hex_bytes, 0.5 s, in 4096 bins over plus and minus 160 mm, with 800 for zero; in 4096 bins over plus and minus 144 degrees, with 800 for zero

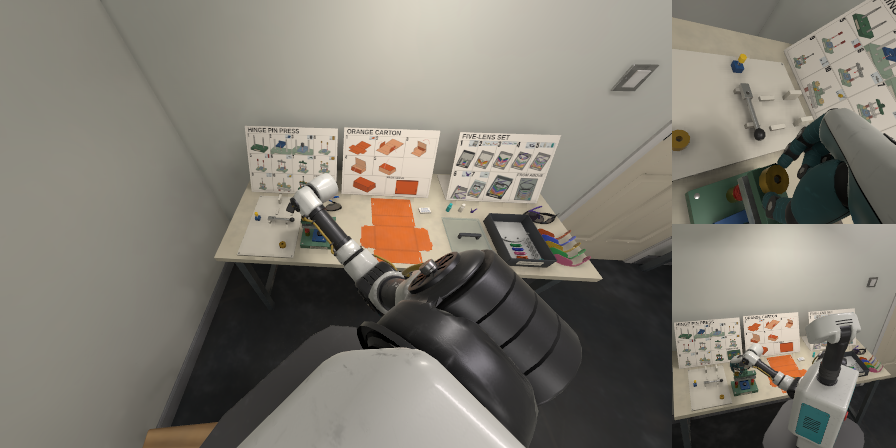R -117 630 552, 1 100 0, -65 0 76, 14, tips 15 26 124, 15 68 125, 6 43 74, -10 40 66, -21 39 59. Base. Head -41 51. Camera 763, 0 78 63, 100 0 0

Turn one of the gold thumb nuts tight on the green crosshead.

80A7F58057FF800AC8FFF80A88C7D881376A7D38048037C58028037CB8078007D3800800800800800
